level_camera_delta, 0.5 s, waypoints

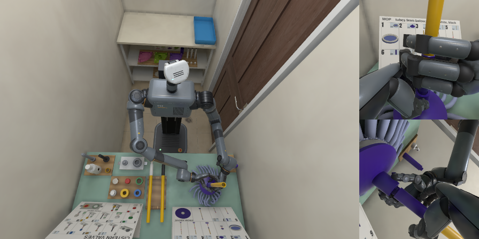R 293 1069 39, 69 -3 -72, 72 -6 69, 48, tips 16 16 123, 27 82 124, 6 78 124, -15 78 121. L 294 1159 55, -62 77 -18, -15 11 98, 24, tips 20 -24 122, 25 -66 126, 6 -63 125, -13 -55 119. Base. Camera 2051, 6 90 44, 100 -6 0

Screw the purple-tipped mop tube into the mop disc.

R476504472500501501487t500500500i499496501m500499500r500500500 L500519500505500500485t505448471i497537481m500520490r500500501 B500500501
